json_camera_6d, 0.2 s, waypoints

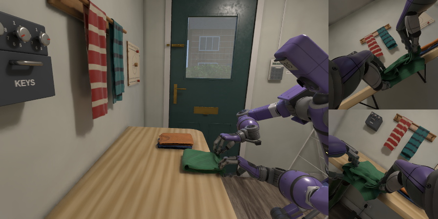R 283 225 914, -59 80 6, -79 -56 -24, 0, tips 14 40 125, 22 50 125, 4 50 126, -12 47 122. L 275 277 799, -84 43 33, 48 87 8, 40, tips 15 -19 124, 21 -74 125, 4 -75 125, -13 -75 122. Base. Camera 449, 2 -98 -21
{"right": {"position": [0.283, 0.225, 0.914], "rotation": [0.159, 0.189, -0.969, -0.790, -0.564, -0.239], "gripper": 0.000, "thumb": [0.014, 0.040, 0.125], "index": [0.022, 0.050, 0.125], "middle": [0.004, 0.050, 0.126], "ring": [-0.012, 0.047, 0.122]}, "left": {"position": [0.275, 0.277, 0.799], "rotation": [0.254, -0.229, 0.940, 0.485, 0.871, 0.081], "gripper": 0.040, "thumb": [0.015, -0.019, 0.124], "index": [0.021, -0.074, 0.125], "middle": [0.004, -0.075, 0.125], "ring": [-0.013, -0.075, 0.122]}, "base": [0.000, 0.000, 0.000]}

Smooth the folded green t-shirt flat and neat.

{"right": {"position": [0.283, 0.225, 0.914], "rotation": [0.158, 0.186, -0.970, -0.796, -0.558, -0.237], "gripper": 0.001, "thumb": [0.019, 0.071, 0.109], "index": [0.019, 0.031, 0.117], "middle": [0.005, 0.040, 0.120], "ring": [-0.013, 0.048, 0.122]}, "left": {"position": [0.283, 0.282, 0.800], "rotation": [0.255, -0.229, 0.940, 0.477, 0.875, 0.084], "gripper": 0.040, "thumb": [0.015, -0.020, 0.124], "index": [0.022, -0.074, 0.125], "middle": [0.004, -0.075, 0.125], "ring": [-0.013, -0.075, 0.122]}, "base": [0.000, 0.000, 0.000]}
